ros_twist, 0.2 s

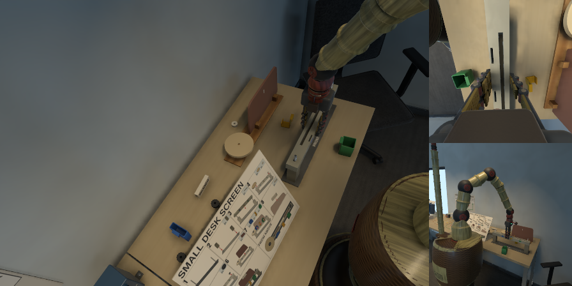R 445 -245 122, 0 0 -100, 100 1 0, 41. Base. Camera 306 396 929, 43 -42 -80, -83 -53 -18

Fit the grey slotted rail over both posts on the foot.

twist: {linear: {x: -0.001, y: 0.001, z: -0.004}, angular: {x: 0.01, y: 0.01, z: 0.00}}
gripper: {position: 0.061}
cmd_vel: {linear: {x: 0.000, y: 0.000}, angular: {z: 0.00}}
